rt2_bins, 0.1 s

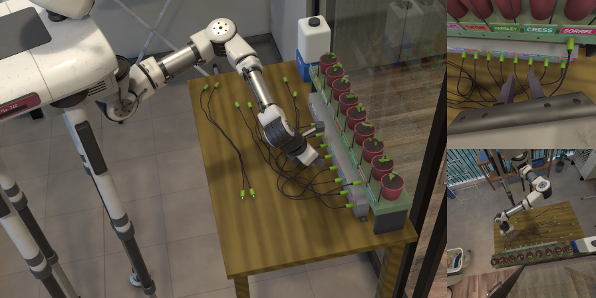R 696 -355 138, 57 0 -82, 1 -100 0, 28. Base. Camera 37 -1233 1335, 27 64 -72, 88 -47 -10

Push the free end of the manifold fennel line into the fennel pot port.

0 128 147 127 128 128 142 191 128 128 128
